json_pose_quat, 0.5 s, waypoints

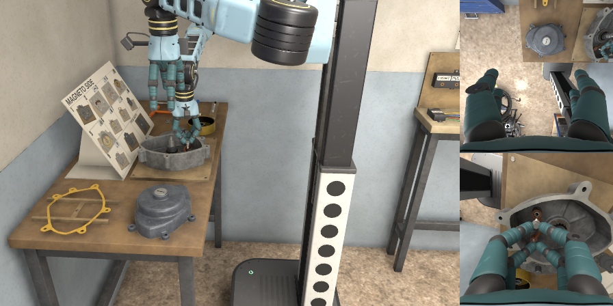R 366 -10 942, -1 -1 -100, 97 25 -1, 6, tips 19 -11 131, 19 11 131, -19 6 130, -19 -6 130. L 344 319 1209, 0 0 -100, 0 -100 0, 112, tips 19 66 131, 19 -66 131, -19 -66 131, -19 66 131. Base. Camera 157 1164 1520, 5 -88 -47, -100 -6 0
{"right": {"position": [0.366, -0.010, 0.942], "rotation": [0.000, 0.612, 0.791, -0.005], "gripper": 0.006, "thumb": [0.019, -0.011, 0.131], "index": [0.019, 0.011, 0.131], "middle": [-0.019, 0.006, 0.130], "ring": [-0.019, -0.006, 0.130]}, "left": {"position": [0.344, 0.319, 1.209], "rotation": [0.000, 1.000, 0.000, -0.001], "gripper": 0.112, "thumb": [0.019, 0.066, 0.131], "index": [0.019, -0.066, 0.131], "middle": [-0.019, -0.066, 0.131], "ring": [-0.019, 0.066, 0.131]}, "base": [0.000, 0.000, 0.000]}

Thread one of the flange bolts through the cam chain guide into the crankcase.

{"right": {"position": [0.364, -0.004, 0.926], "rotation": [-0.004, 0.613, 0.790, -0.004], "gripper": 0.000, "thumb": [0.019, -0.006, 0.129], "index": [0.018, 0.002, 0.127], "middle": [-0.019, 0.000, 0.128], "ring": [-0.019, -0.001, 0.128]}, "left": {"rotation": [0.006, 1.000, 0.000, 0.000]}}
